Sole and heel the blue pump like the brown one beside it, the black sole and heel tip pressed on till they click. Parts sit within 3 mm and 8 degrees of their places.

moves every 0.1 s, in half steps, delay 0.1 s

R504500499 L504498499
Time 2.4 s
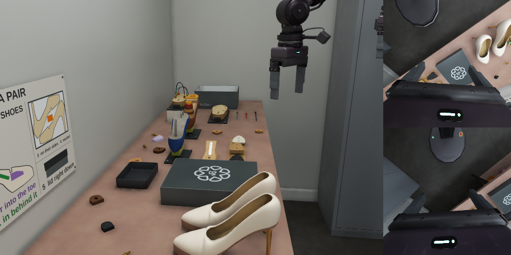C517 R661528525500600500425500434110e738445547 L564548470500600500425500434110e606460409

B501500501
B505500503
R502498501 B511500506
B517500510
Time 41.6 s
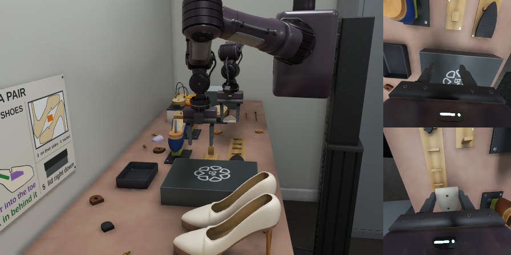C517 R530593589500600500401500516056e565498650 L505599514500600500598500483062e506495448

R386426470e449428437
R384438470e448452434
R381450471e445474431
R381462471e444476420
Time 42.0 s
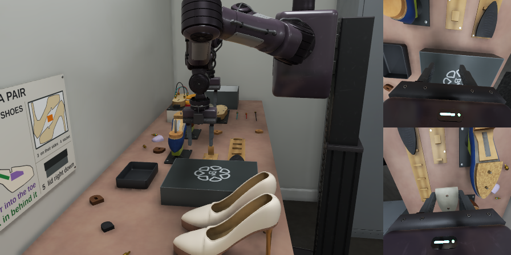C517 R504580582501600500401501516056e554487635 L505599514500600501599500483062e506495448

R393478473499502502500e451478418
R412496479e458496429
R445510488
R478518497
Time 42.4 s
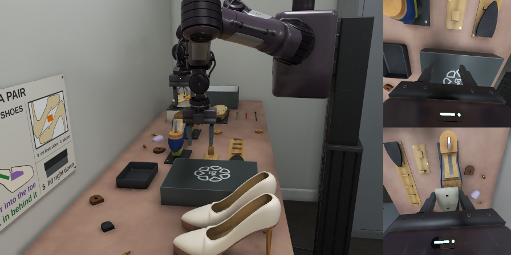C517 R487580578500600500401500517056e545485620 L504599513500600501599500483062e506496448

R497514503
hold
R504500501
hold
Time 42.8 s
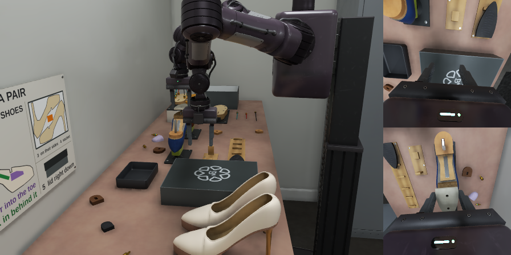C517 R487581578500600500402500517056e544486620 L505599514500600501598500483062e506496448

R503500499
R500506500
R498514499
R500516500
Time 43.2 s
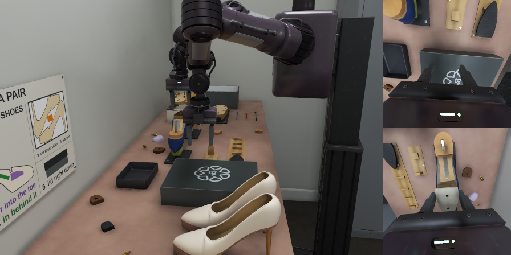C517 R486583578500600500402500517056e544487619 L505599513500600501599500483062e506496448

R502516501
R504514501
R504512501
R503512499
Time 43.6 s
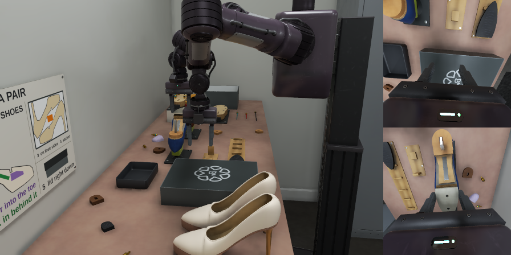C517 R486586578500600500402500517056e543489619 L505599514500600501598500483062e506496448

R503510499
hold
hold
R503502499500498500513 L502500501500500500516
hold
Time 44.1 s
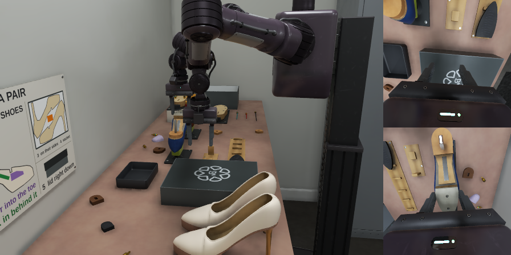C517 R486587578500600500402500517056e542490619 L505599514500600501598500483062e506496448

L502498501
hold
hold
hold
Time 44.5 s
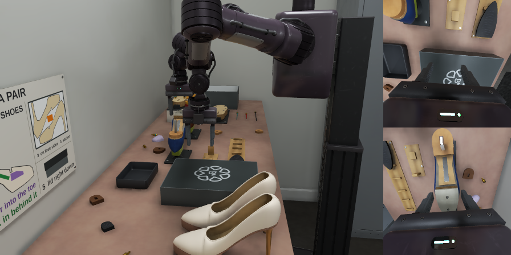C517 R486588577500600500401500516069e542490618 L505599513500600501598500483078e506496448

R503490503 L512498508
R503476503 L529498520
R514466515500508500500 L555506537
R534462539500524500500 L584518558
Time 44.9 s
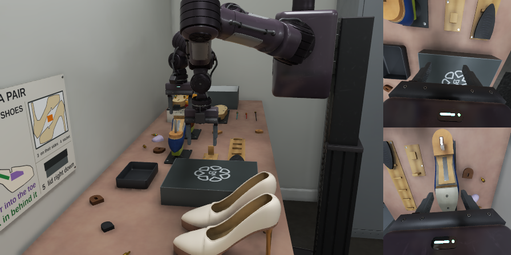C517 R487584579500600501402500519069e544488620 L511599518500600501599500483078e503496453

R552472559499540502500 L602530572
R560494573499556502500 L605536577e466528640
R562510573498566499500 L596538568
R558518568499570497500 L579536554500500500500
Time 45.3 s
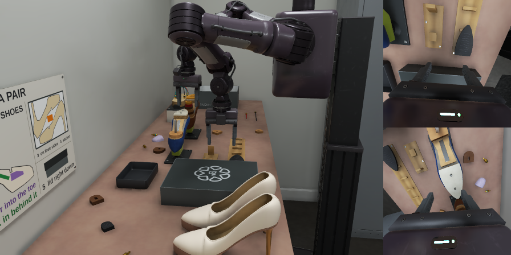C517 R499582593499600500417500556069e555488636 L532607534500600500598500483078e495501481

R554520560501570498500 L558532536
R551522557502572501500 L535524522
R549524556500572500500e550520546 L518514510
R549526556500574500500
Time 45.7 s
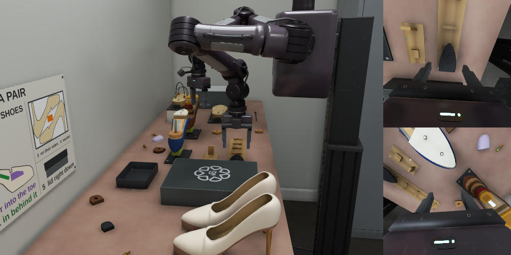C517 R508586605499600500452500588069e566493649 L540612540500600500598500483078e496507494

R549528554500574500500
R549532554501572498500
R547534554501572498500
R547540554500572500500
